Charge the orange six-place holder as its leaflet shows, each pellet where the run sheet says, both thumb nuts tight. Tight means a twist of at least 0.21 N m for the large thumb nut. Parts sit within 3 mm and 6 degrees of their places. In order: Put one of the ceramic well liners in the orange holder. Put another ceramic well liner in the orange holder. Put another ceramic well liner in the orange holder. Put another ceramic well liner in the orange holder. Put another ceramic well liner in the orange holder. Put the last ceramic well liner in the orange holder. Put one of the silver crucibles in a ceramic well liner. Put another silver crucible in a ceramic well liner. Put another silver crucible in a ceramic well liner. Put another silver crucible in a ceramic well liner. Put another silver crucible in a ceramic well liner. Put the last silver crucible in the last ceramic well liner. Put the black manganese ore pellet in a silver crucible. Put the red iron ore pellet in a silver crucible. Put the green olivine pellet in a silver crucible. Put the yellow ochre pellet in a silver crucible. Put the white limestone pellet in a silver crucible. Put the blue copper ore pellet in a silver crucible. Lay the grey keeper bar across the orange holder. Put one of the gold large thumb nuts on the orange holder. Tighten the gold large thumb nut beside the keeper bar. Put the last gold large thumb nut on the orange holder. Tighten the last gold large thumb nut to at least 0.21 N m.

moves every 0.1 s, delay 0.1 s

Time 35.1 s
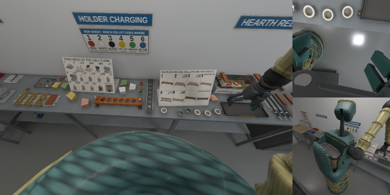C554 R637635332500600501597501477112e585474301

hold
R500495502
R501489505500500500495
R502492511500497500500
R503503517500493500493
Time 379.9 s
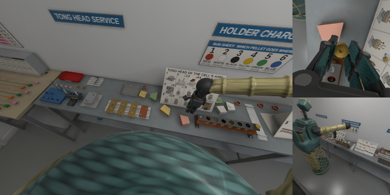C554 R581660339499600501528500596025e671550276

R528510490499494499500
R515512494500497499500
R505508498
hold
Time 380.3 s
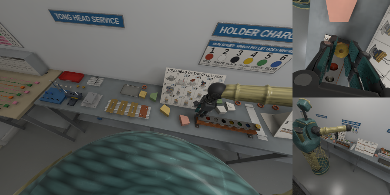C554 R592664334500600500520500598025e675553268

R500499500
R500499500
hold
R501500500
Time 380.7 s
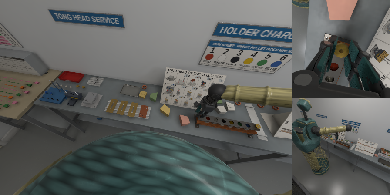C554 R592664335500600500520500598025e675553268

R503500499
R504500498
R505500498
R505500499
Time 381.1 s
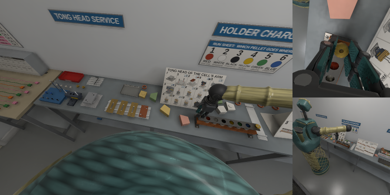C554 R593664334500600500520500598025e676553267

R504499499
R504499499
R504500499
R504500499
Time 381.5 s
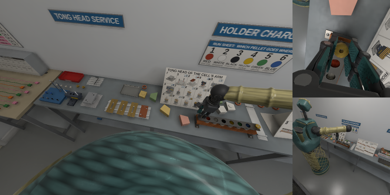C554 R595664334500600500520500598025e677553265

R504500499
R503501499
R501502499
R500502499
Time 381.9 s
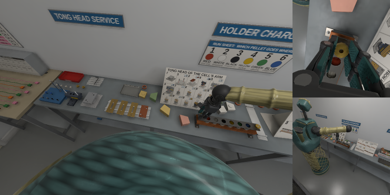C554 R597665333500600500520500598025e677553263

R500503500
R500504500e500505501
R499504500
R500504500
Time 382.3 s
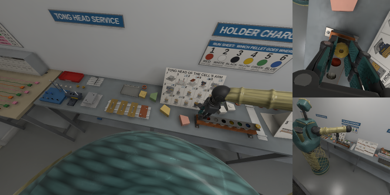C554 R597667333500600500520500598025e677555263

R500504500
R500504500
R500504500
R500504500
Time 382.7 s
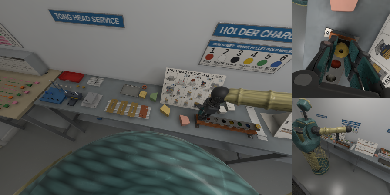C554 R597668333500600500520500598025e677555264

R500503500
R500500500
hold
hold
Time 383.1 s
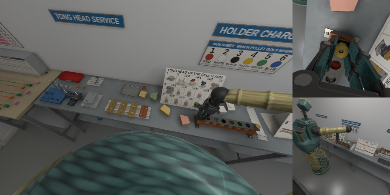C554 R597669333500600500520500598025e677555264

hold
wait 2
R500500500500513500500
R500500500500528500500
R500500500500540499500e501504499
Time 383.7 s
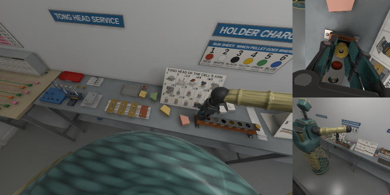C554 R597669333499600500539500592025e677555264

R500500500500548499500
R500500500501551499500e501507498
R500500500501552499500
R500500500501552499500e502508496
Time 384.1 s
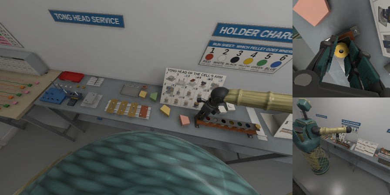C554 R597669333499600500591500542025e678558263

R500500500500552498500
R500500500500552498500e502506498
R500500500501551499500
R500500500501552499500
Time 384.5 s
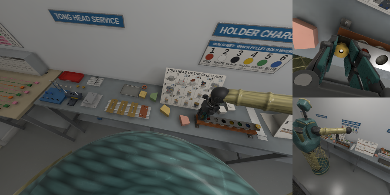C554 R597669333500600500594500466025e679560262

R500500500500552499500e500505500
R500500500500552498500
R500500500500551498500e501506499
R500500500500551499500
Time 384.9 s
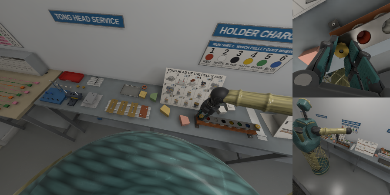C554 R597669333500600500543500410025e679563261

R500500500501551499500
R500500499501549499500e501505497
R500500499500542499500
R500500499500530499513
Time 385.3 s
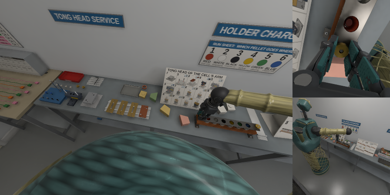C554 R597669333500600500474500403025e680564260

R500500500500515499500
R499500500
hold
R499500500500495500500
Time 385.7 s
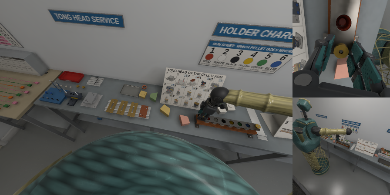C554 R597669333500600500461500408039e679564261

R499499500500483500500e500501500
R500499500500470501500
R500500499499458501500
R500500500499451501500e499497502
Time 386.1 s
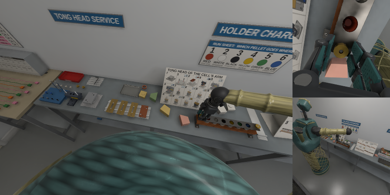C554 R597669333500600500502500400039e679563261

R499500500500449501500
R499499500500449501500
R499499500500448501500e499494502
R499500500499448500500
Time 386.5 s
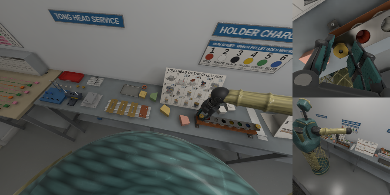C554 R597669333500600500571501430038e679561261

R500500500499448500500e499495503
R500499501499448501500
R500499500499449501500e500497500
R499499500500448501500
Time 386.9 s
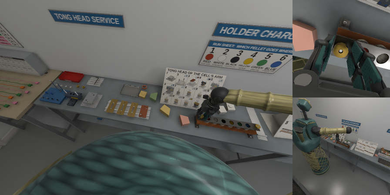C554 R597669333500600500600500500038e678559263

R499500500500448501500
R500500500500449501500e498494503
R500500500499449500500e499496503
R500500499499448500500
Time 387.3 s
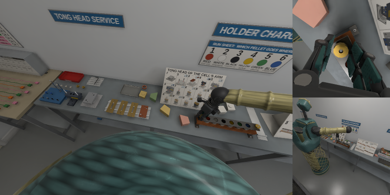C554 R597669333500600500572500570038e678557264

R499500500499448501500e499496502
R499499501500448501500
R499499500500448501500e499495501
R499499500499449501500
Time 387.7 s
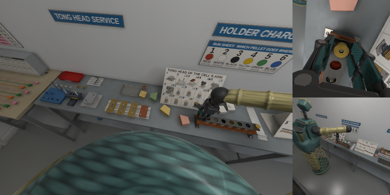C554 R597669333500600500502500600039e677555265

R500500500499448501500e498495503
R500499500500448501500
R500499499500449501500e498495501
R499499500499451500500e498495504
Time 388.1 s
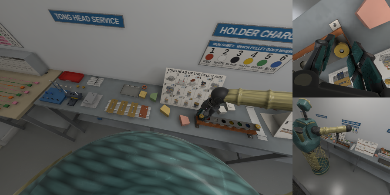C554 R597669333500600500439500579038e676553265

R499500500499459500500
R500500501500471501500
R500500500500486500500
hold
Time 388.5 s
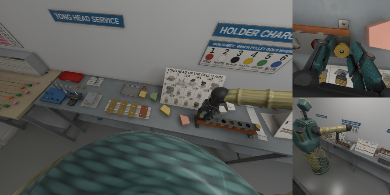C554 R597669333500600500407500536038e675550267

R499499500500500500500
hold
hold
hold
hold
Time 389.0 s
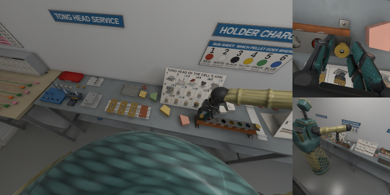C554 R597669333500600500407500536039e675550267

R499500500
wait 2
R499499500500500500483
hold
R499500500
hold
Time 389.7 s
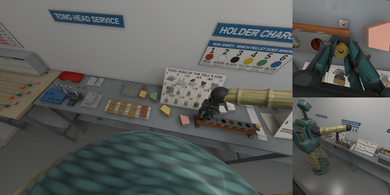C554 R597669333500600500407500536025e675550267

hold
R500500499500510500500e501504498
R500500499500524499500
R500500499500537499500e502507497
R500500500500546499500
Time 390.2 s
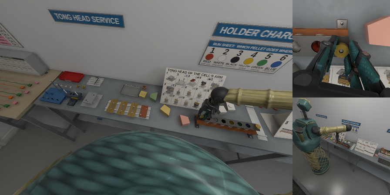C554 R597669333500600500418500557025e676552266

R500500499500551499500e502507497
R500500499501552498500
R500500499500551498500e502506498
R500500500500551499500
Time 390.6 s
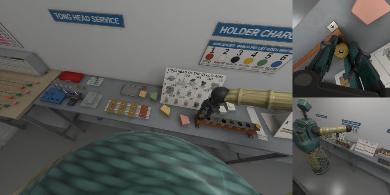C554 R597668333500600500479500598025e677554265

R500500499500552499500e501506499
R500501499500552499500
R500501499500552499500e502506497
R500501499500552498500
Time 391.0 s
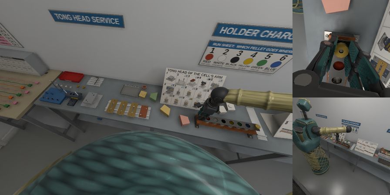C554 R597669333499600500553500585025e678557263

R500501499501552498500e502507497
R499501499501551499500
R500501499500552499500e502507497
R499501499500552499500
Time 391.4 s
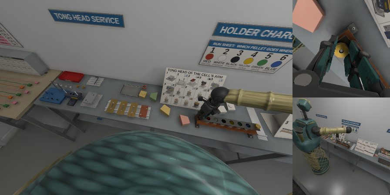C554 R597669333500600500597500523025e678559262

R499501499500552499500e500506500
R499501499500552499500
R499501499500552499500e501505499
R499501499500551498500e502507498
